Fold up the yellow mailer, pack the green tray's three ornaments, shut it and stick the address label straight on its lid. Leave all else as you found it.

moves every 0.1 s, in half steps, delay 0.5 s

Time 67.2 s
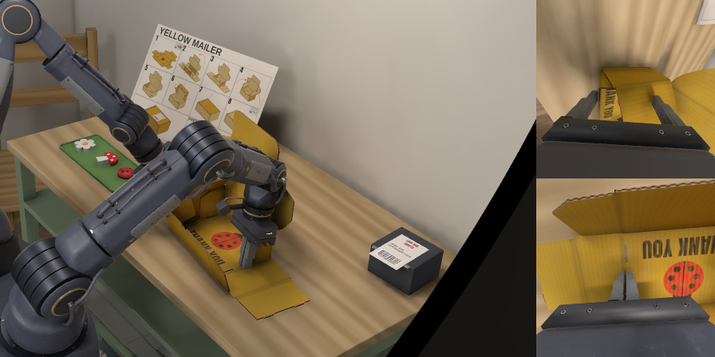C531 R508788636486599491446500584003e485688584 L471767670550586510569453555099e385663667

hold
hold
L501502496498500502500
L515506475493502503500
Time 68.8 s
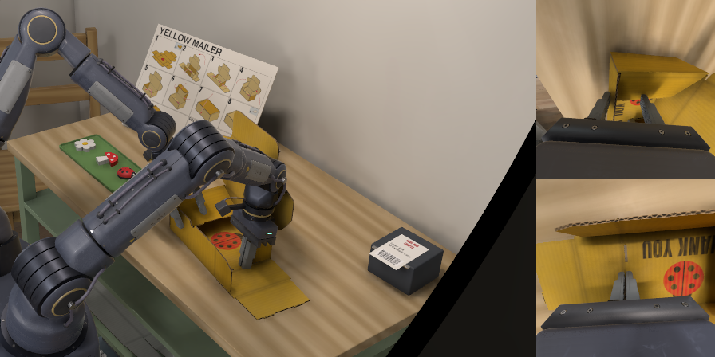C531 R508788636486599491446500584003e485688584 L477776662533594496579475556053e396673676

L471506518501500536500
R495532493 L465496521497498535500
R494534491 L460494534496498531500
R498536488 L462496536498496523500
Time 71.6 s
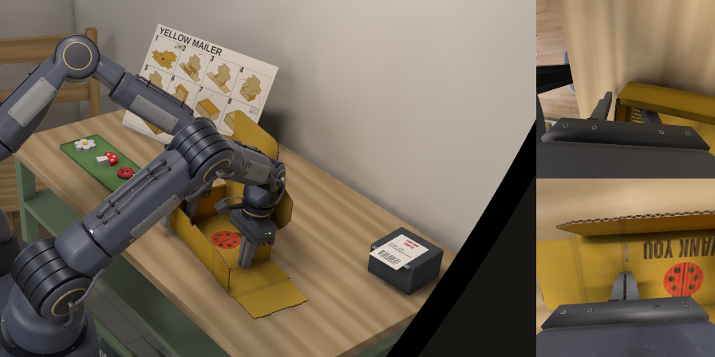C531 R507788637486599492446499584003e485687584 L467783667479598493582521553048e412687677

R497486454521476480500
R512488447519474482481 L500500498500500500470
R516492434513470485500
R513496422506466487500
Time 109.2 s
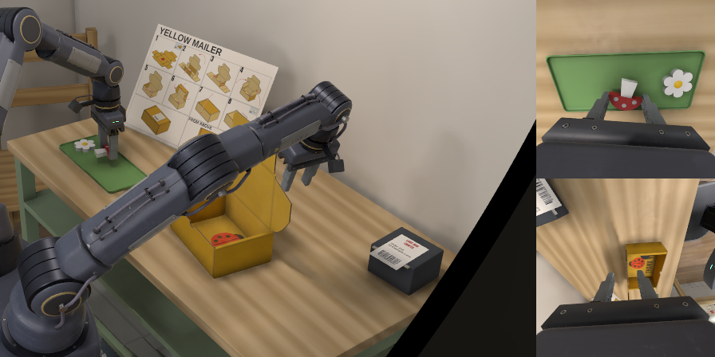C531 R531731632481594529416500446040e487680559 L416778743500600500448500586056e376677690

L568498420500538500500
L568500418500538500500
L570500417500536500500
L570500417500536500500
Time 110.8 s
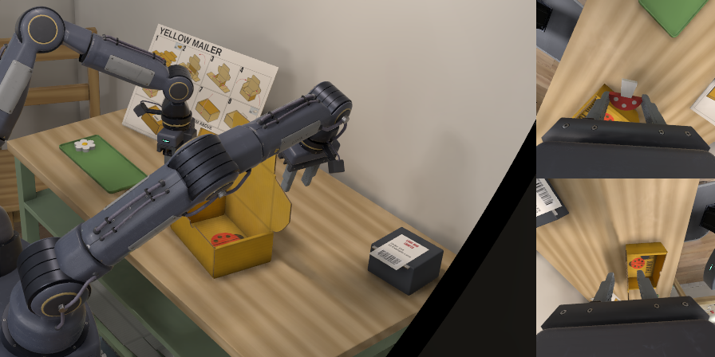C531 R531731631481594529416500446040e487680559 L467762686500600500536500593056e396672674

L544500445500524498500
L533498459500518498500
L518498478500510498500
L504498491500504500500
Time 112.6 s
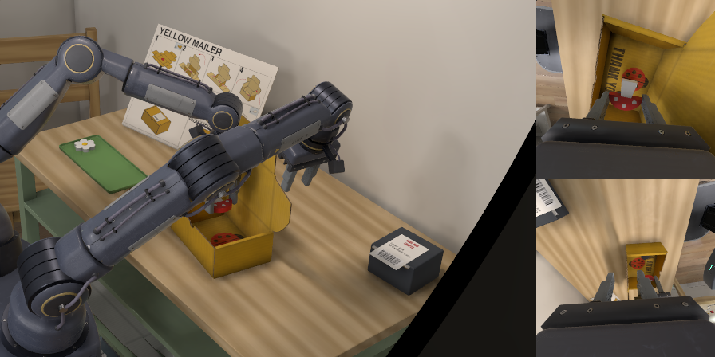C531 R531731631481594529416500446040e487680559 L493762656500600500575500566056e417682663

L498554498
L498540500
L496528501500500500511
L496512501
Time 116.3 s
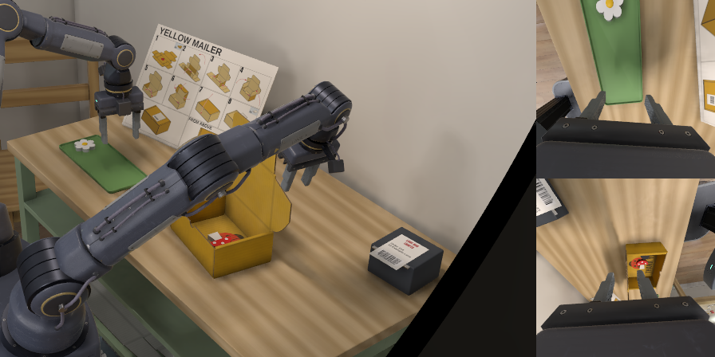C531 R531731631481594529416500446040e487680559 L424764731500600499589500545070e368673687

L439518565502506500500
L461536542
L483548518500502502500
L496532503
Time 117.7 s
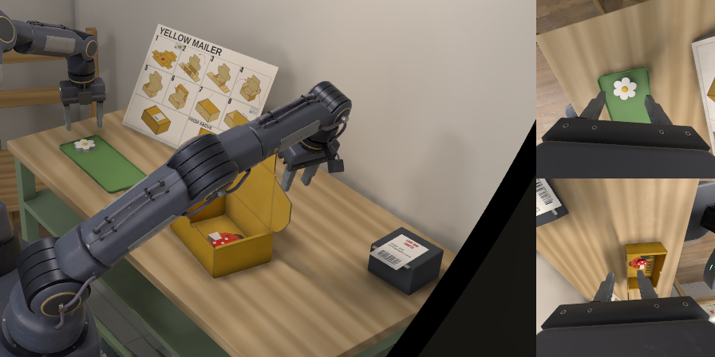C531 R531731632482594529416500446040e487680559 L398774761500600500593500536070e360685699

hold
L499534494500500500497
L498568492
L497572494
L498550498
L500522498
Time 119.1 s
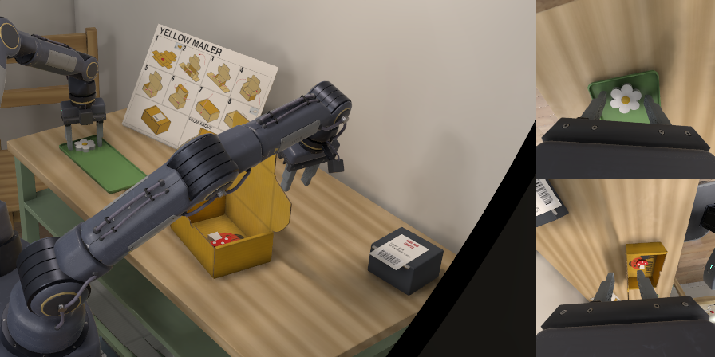C531 R531731632482594529416500446040e487680559 L398788760500600500593500536067e361690702

L500498498500500500500
hold
hold
hold
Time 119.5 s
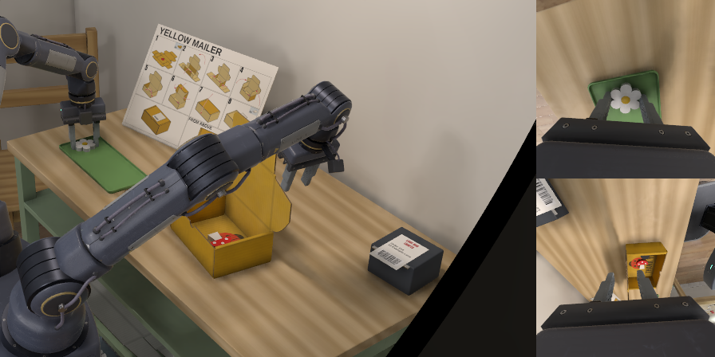C531 R531731632481594529416500446040e487680559 L398788760500600499593500536049e361690702

hold
hold
hold
L500452498
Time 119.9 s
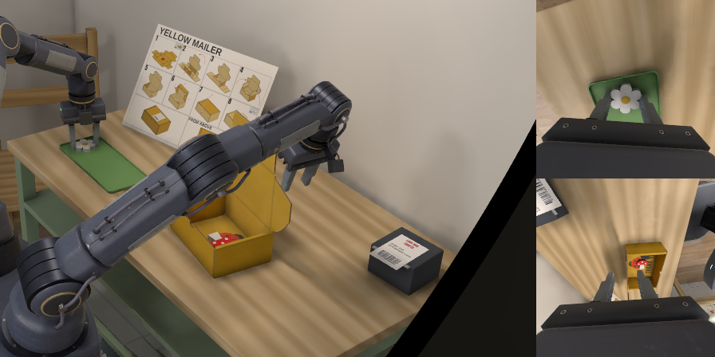C531 R531731632481594529416500446040e487680559 L398788760500600500593500536049e361690702

L500406498
L506384491
L514398479
L538426456500496500500e503466471
L560460433500492500500
L574484418500490500500
L573494416500490500500
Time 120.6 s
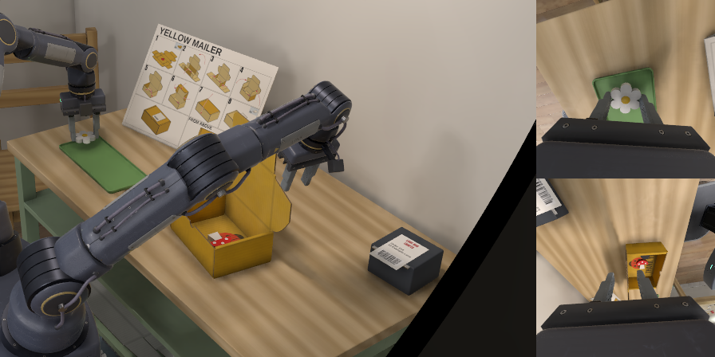C531 R531731632481594529416500446040e487680559 L398778760501600500593500536049e360686699

L571498417498492500500
L572498419498492500500
L573498416500490500500
L575498416500490500500
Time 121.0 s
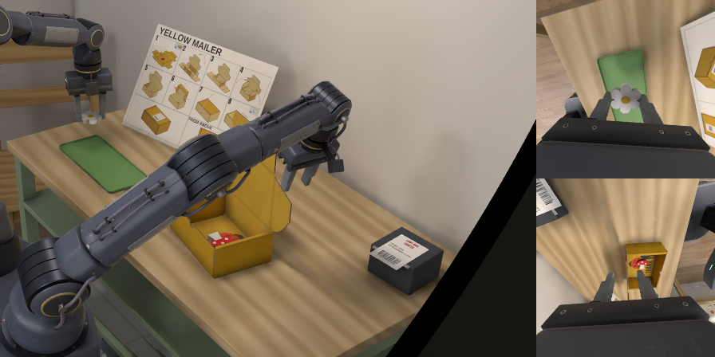C531 R531731632482594529416500446040e487680559 L406762752501600500592499538049e360678693

L575498416500492500500
L575500416500492500500
L573500416500492498500
L571500417500490498500
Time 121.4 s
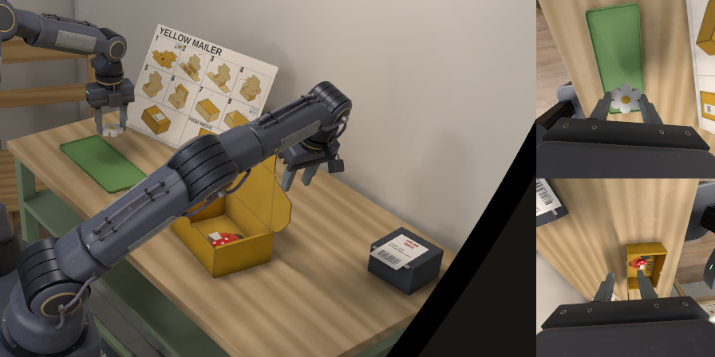C531 R531731631481594529416500446040e487680559 L422762735500600500590500544049e366673688

L573498416500490500500
L575498416500492500500
L574498418500492500500
L572498419498492498500
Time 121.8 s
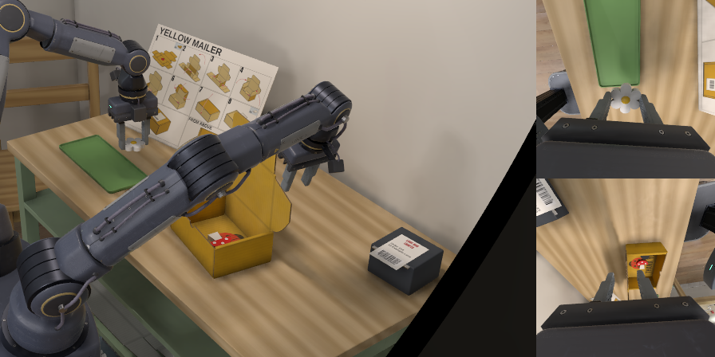C531 R531731631481594529416500446040e487680559 L438762717500600500586500550049e374672685

L572498419500492498500
L572500419500490500500
L569498424500492500500
L564498429500492498500
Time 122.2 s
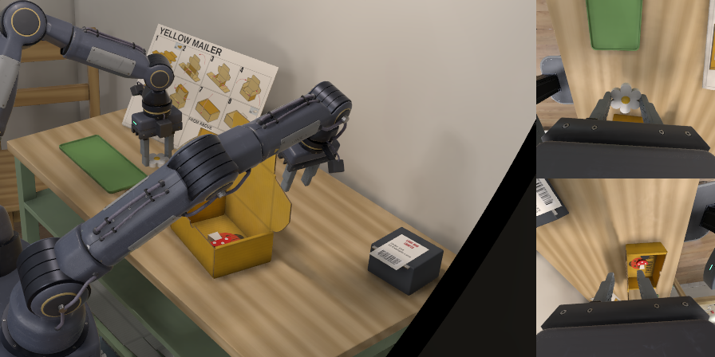C531 R531731631481594529416500446040e487680559 L454762699500600500583500556049e384672681

L550498441500494498500
L536500456500496500500
L520498476
L505498493
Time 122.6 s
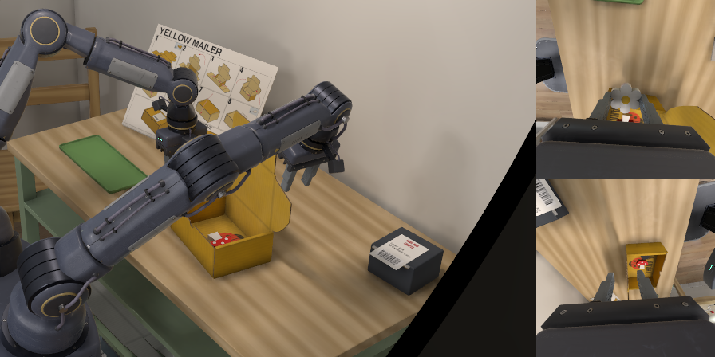C531 R531731631481594529416500446040e487680559 L470762682500600500579500562049e397674676

hold
hold
hold
hold
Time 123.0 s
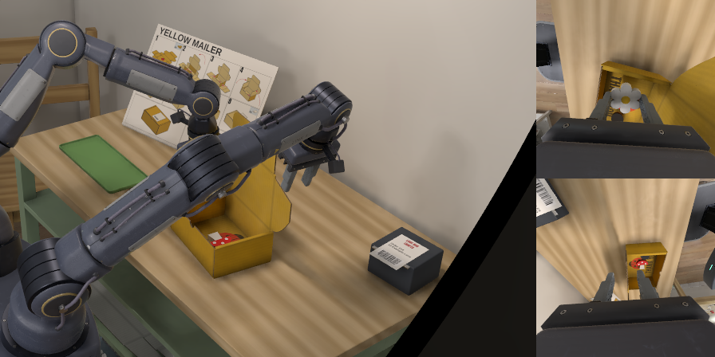C531 R531731631481594529416500446040e487680559 L482762669500600500576500565049e408678671

L496500503
hold
hold
L496498501
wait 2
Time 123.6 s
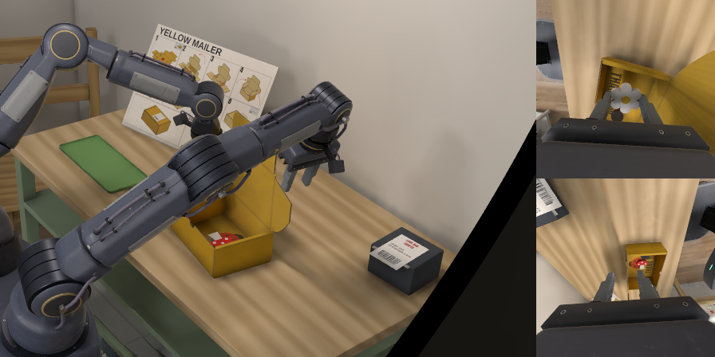C531 R531731631481594529416500446040e487680559 L483762669500600500576500565049e408678670

L502534502
L504570501
L500584502
L498576500
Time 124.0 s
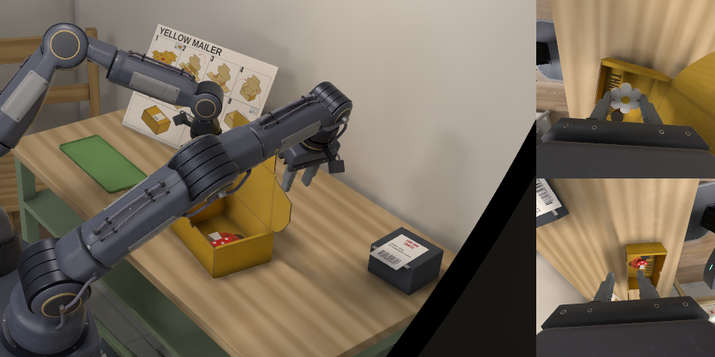C531 R531731631481594529416500446040e487680559 L483762669500600500576500565049e408678670

L498566500
L498552500
L498540500
L498526498500500498511
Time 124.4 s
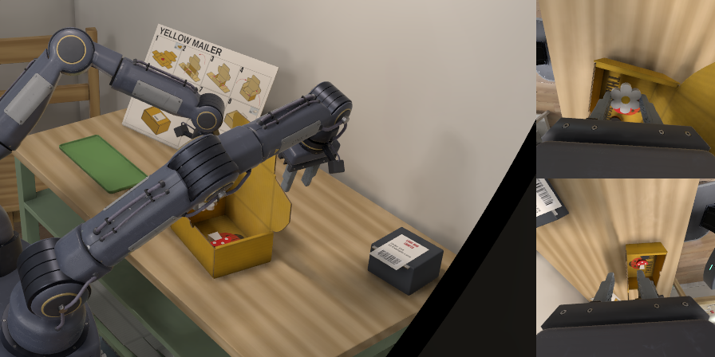C531 R531731631481594529416500446040e487680559 L483772669499600500576500565049e411681671

L498512498
hold
L498498500
hold
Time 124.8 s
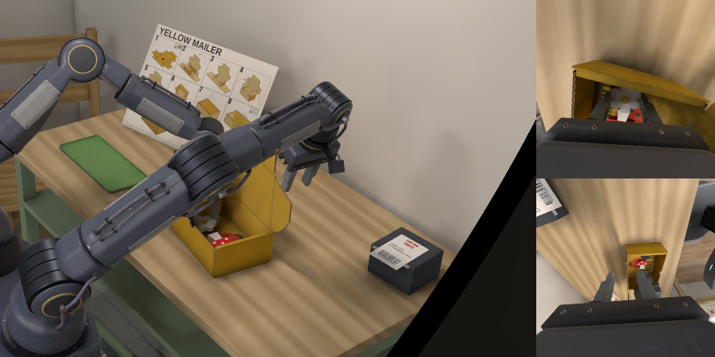C531 R531731631481594529416500446040e487680559 L483785670500600500576500565049e415686673

hold
R498502498504500501500 L498456500
R497504496507502505500 L498414500
R497504494509502504500 L494396501498502498500
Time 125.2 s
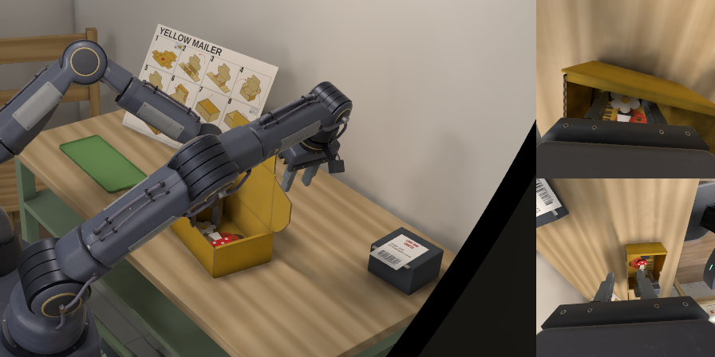C531 R531731631481594529416500446040e487680559 L483788669500600500576500565060e416688673

R497506494509500504500 L487400505495504497480e457468510
R499506496509500506500 L476410521491506496500e447472522
R499506496509502506500 L465420539488506492500
R499508496509502504500 L458436559486508491500
R497506494509500504500 L457448572488508490500
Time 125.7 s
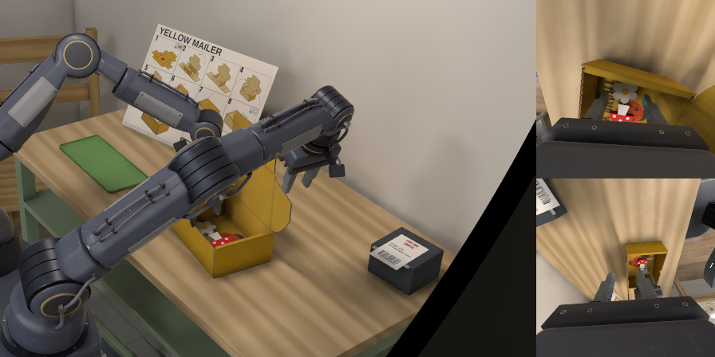C531 R531731631480593532415500447040e487680557 L483776669501600500576499565060e413684672

R497506496509500506500 L458454577488508492500
R497506496509502506500 L466454576486508492500
R499506494509502504500 L493450571486508491500
R499506494509500504500 L526448562486508491500
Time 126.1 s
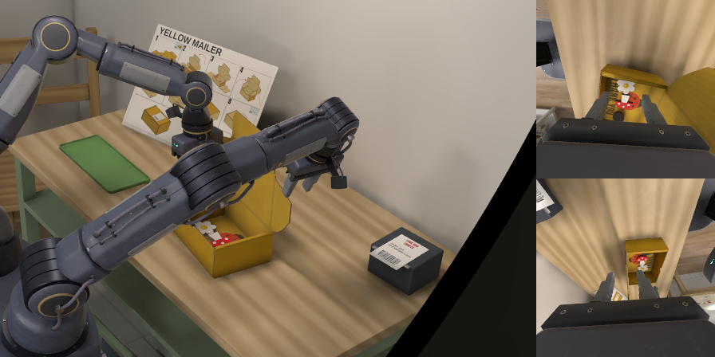C531 R531733630476589538415500448040e488681554 L478758675505600493579500562051e402677676

R501506494509500506500 L554450549486508491500
R499506496509502506500 L564458536488506492500
R499506494509502504500 L562464527491506494500
R497504494509500504500 L548472517493504495500
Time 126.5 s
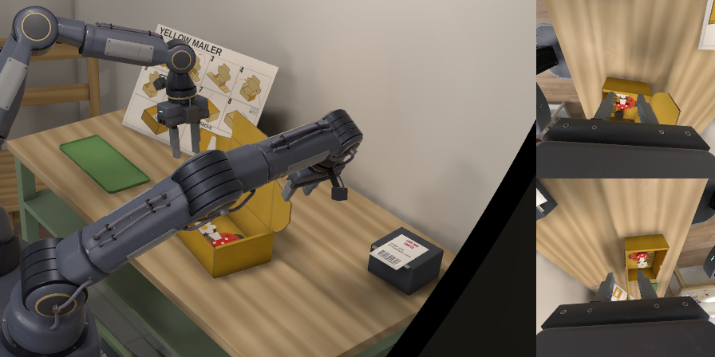C531 R531735629473585544414500448040e489682551 L470748692511598483582501557040e389675683

R499502496 L526484507497502496500
R498500498
hold
hold
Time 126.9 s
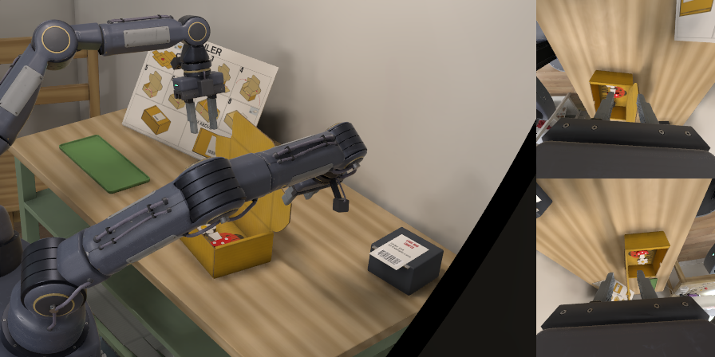C531 R532737628470581550414500449040e490684547 L482738702516595473585501552040e398684687

hold
hold
hold
hold
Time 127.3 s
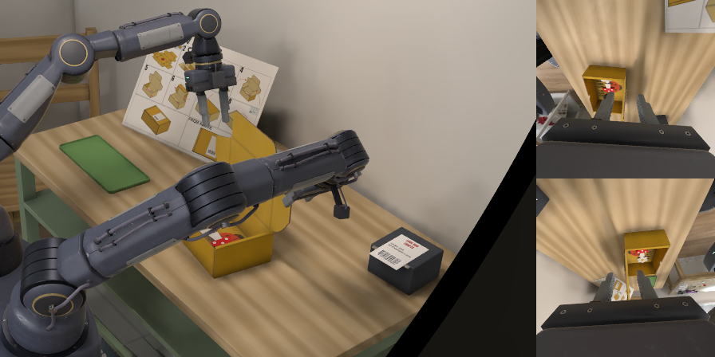C531 R532737628469579553414500449040e491685546 L487735704517594470586500551040e407691686

hold
R487526517 L504530487
R478550535 L508560478
R479554537 L508564478498498500500
R483538528 L505546485
R489520514 L502526489500500500500
R494504503500500500500
hold
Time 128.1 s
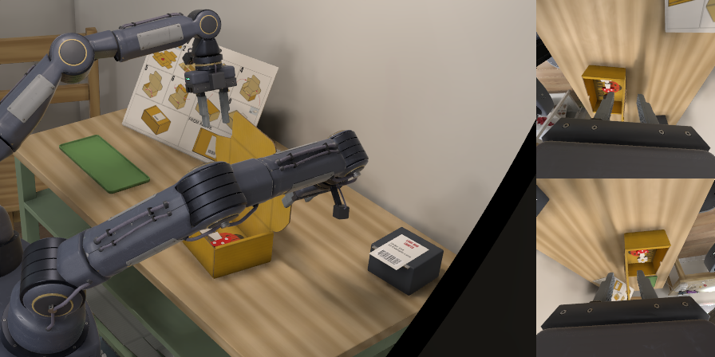C531 R531739629469579553414500449040e491685546 L487737703517594471586500551040e407691686

R498498498500500500460 L498498500500500500460
hold
hold
hold
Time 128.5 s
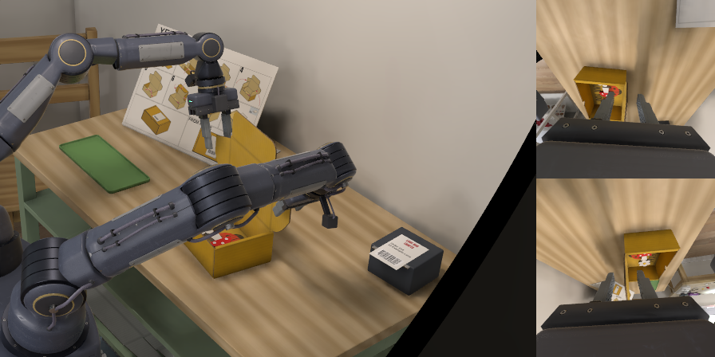C531 R528748635469579553414500449040e493687548 L489748699517594470586501551040e406692688

hold
hold
hold
hold
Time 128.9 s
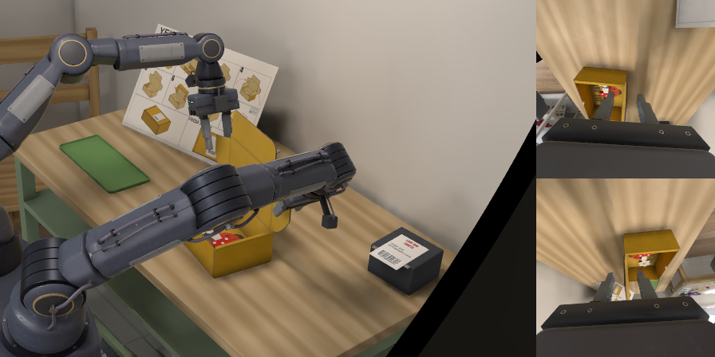C531 R528748635468579553414500449040e493687548 L489748699517594470586501551040e406692688

hold
Le498512511
Le494524522
Le494530524
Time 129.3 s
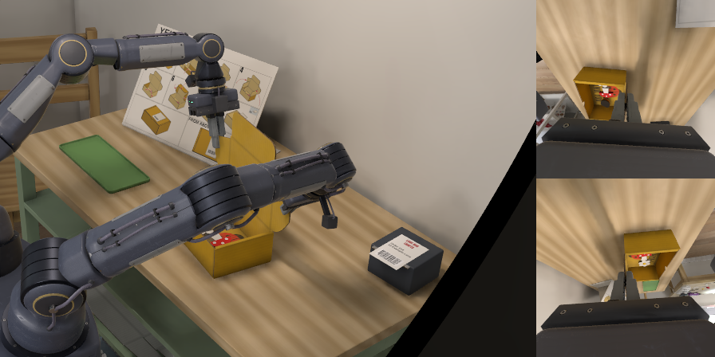C531 R528748635468579553414500449003e493687548 L489748699517594470586501551002e406692687

Le496532521
Le498532521
Le500534520
Le500536518
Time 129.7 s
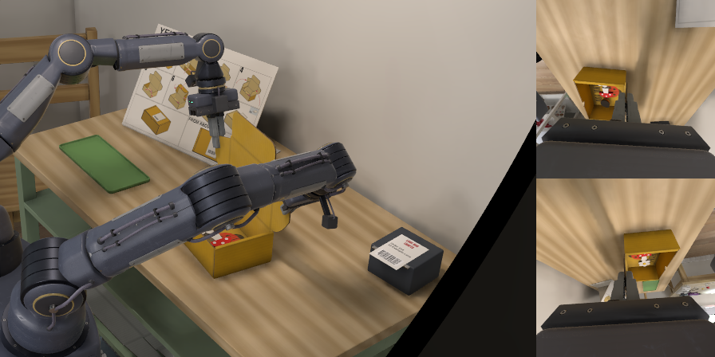C531 R528748635468579553414500449003e493687548 L489748699517594470586500551002e406693688

Le501538516
Le503538514
Le507540513
L498498498e506536511
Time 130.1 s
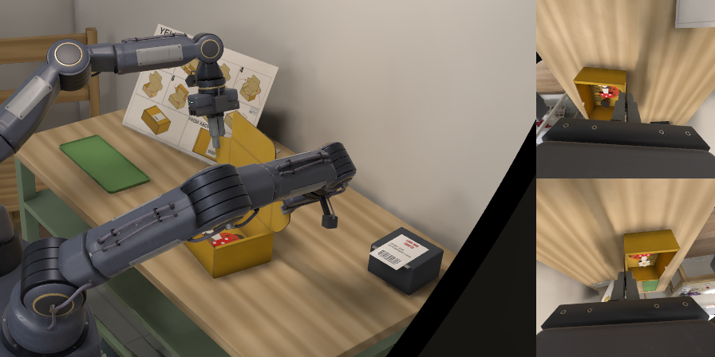C531 R528748635468579552414500449003e493687548 L489748699517594471586500551002e404698693

Re496492513 Le505520505
Re490484522
Re485482527
Re487482527
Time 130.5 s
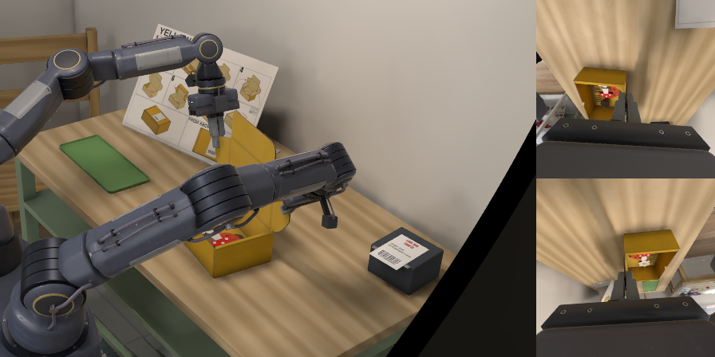C531 R528748635468579552414500449003e493687548 L489748699517594471586500551002e404705697

Re487484529
Re487484527
R491500498500512500500 L493500495500486498500
R485502495500528500500 L486500491500472498500
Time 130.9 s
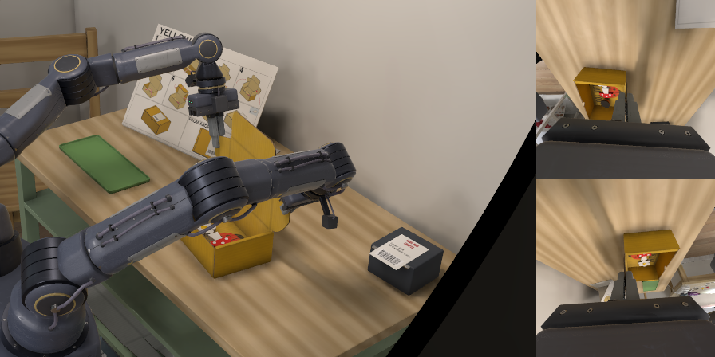C531 R528748635468579553414500449003e491685550 L489748699517594471586500551002e404709698

R480502492500538500500 L483500487500462500500
R480502494500540500500 L485500487498460500500
R481502496498538500500 L487502486498462500500
R479502496498538500500 L487500484500462500500e467486508
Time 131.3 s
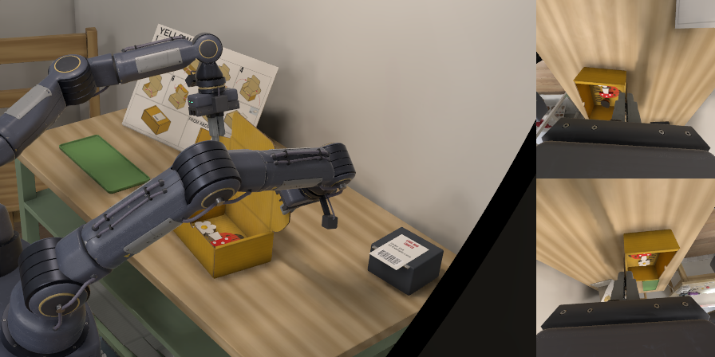C531 R528748635469579553414500449003e488681555 L489748699517594471585500552002e404709698

R479502498498538500500 L489500484500460500500
R480502500498540500500 L489500484500460500500
R480502502498540500500 L491500483500460500500
R478502502498538500500 L492500481500460500500
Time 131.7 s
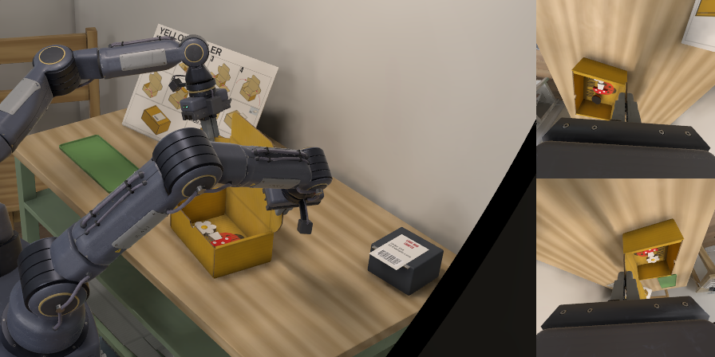C531 R525748634482579559404500471003e481673550 L487748697524594476571500571002e396706702

R478500504498538500500 L492500481500460500500
R478500504498538500500 L494500481500462500500
R481500506498538500500 L497500482498462500500e498480490
R481502508498538500500 L497500482498462500500e502482489
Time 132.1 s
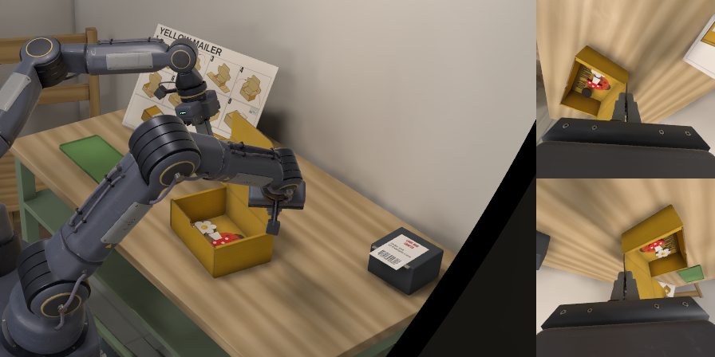C531 R521748633502578562400500503003e472667547 L484748694531594485545500589002e388701703

R482502510498538500500 L498500480500460500500e507478484
R482502510500538500500 L498500480500460500500
R480504510502536498500 L498502480500462498500
R480506510503536495500 L498502480501464496500
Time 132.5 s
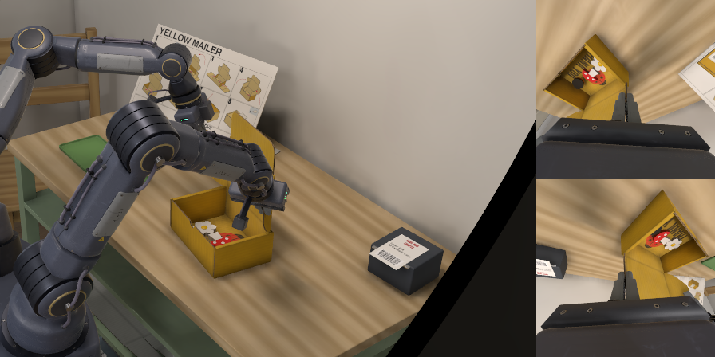C531 R517748633520579558405500532003e463661547 L483748690534594495517499599002e385695701

R478508510505534493500 L496504480503466493500
R478510510507532493500 L496506478504464491500
R477512508508532490500 L494508479504466487500
R477514507510530488500 L494510479505468485500
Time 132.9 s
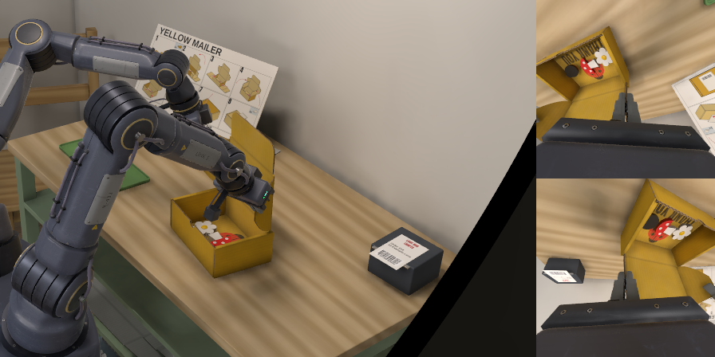C531 R513748635536578550419500558003e454657554 L483748686535593505488499599002e385690698

R479516506511526486500 L490512482507474482500e499480482
R480518502515520483500 L488514482508478478500e495482485
R481522498516512479500e428548579 L487518484512486475500e491482485
R482524493515504475500e445552574 L485520487515496473500e491486487
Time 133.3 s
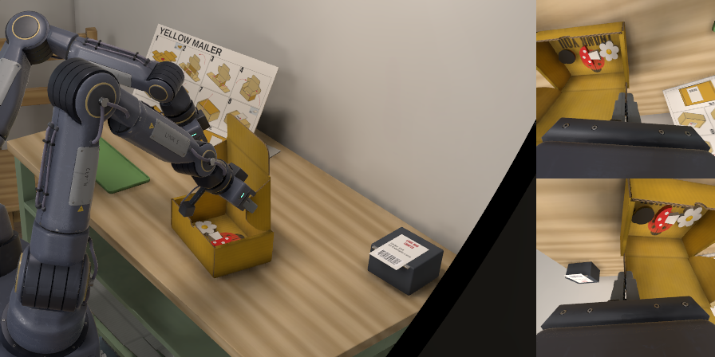C531 R509749637553573543436501577003e437654570 L482750682539590518462498593002e385683693

R484524493515500473500 L486520489515500475500
R484526493515500473500 L486524491515500473500
R487526494515500473500 L486524491515500475500
R489528494515498473500 L488522492515500475520
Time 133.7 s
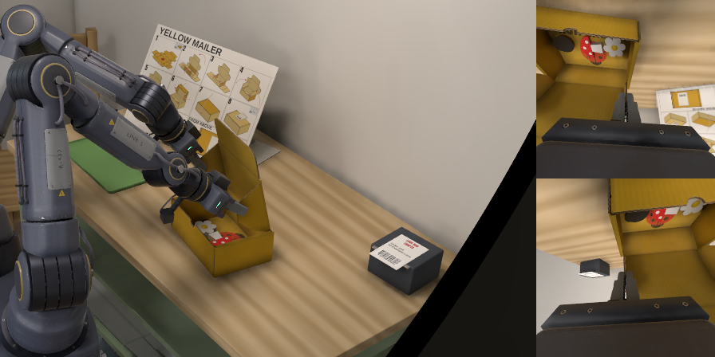C531 R505752637570560540451499587003e415660590 L481753679549581531446500584002e384678688

R493520495511498482500 L495514493509500484500
hold
hold
hold
